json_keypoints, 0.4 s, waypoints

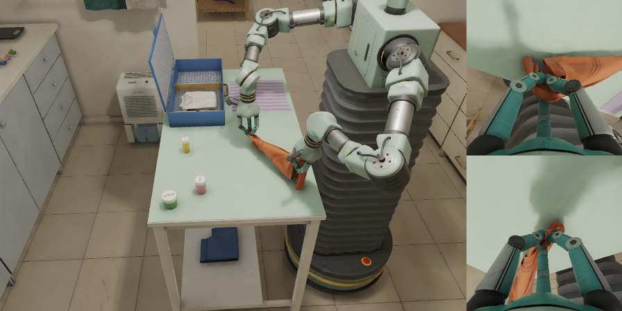R 496 -12 918, -3 5 -100, -90 -43 0, 1, tips 0 -4 147, 2 9 146, -11 3 149. L 332 226 931, 15 -22 -96, 89 -40 23, 0, tips 0 5 147, 6 -2 148, -10 -6 149. Base. Camera 616 1196 1855, -4 -75 -66, -100 5 -1
{"right": {"points": [499.4, -18.1, 1037.7, 505.3, -7.8, 917.9, 486.7, -16.6, 918.0], "thumb": [0.0, -4.2, 147.1], "index": [2.3, 9.2, 146.4], "middle": [-10.8, 2.7, 149.0]}, "left": {"points": [314.2, 251.8, 1046.8, 341.3, 221.9, 933.3, 323.6, 230.0, 928.7], "thumb": [0.0, 4.7, 146.6], "index": [5.8, -2.0, 148.3], "middle": [-9.5, -6.3, 149.0]}, "base": [0.0, 0.0, 0.000]}

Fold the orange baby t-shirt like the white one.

{"right": {"points": [500.4, -21.3, 1039.8, 528.9, -1.7, 919.8, 466.6, -30.9, 920.0], "thumb": [0.0, 27.1, 123.2], "index": [-29.0, -16.5, 111.1], "middle": [30.6, -17.9, 109.8]}, "left": {"points": [310.5, 253.3, 1060.5, 359.9, 211.6, 953.3, 297.1, 240.7, 936.7], "thumb": [0.0, -25.9, 122.8], "index": [-34.3, 20.0, 107.5], "middle": [30.7, 18.1, 109.4]}, "base": [0.1, 0.2, 0.000]}
